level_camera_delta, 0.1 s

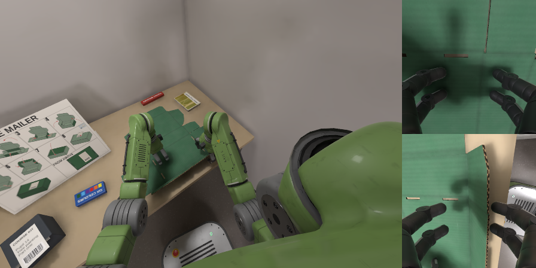R 27 666 381, -10 99 12, 60 16 -79, 62, tips 18 -39 141, 18 39 141, -18 40 142, -18 -40 141. L -212 704 388, 5 100 4, -60 -1 80, 65, tips 18 41 143, 18 -40 142, -18 -41 143, -18 40 142. Base. Camera 718, 0 81 59, 100 0 0

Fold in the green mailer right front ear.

R540508531495500496506t500495506i500505506m500505505r500495506 L501522493501500499518t499501500i500481503m500500500r500500500 B500500500
